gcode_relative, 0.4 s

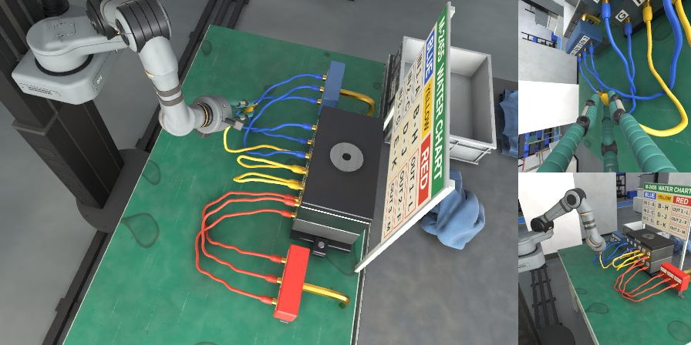R 562 64 147, 43 69 -58, 58 -70 -41, 21. Base. Camera 717 -647 1081, -6 48 -88, 97 23 6

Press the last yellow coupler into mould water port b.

G91 G1 X30.9 Y-16.9 Z14.3 A0.1 B0.1 C-16.7 S9.6
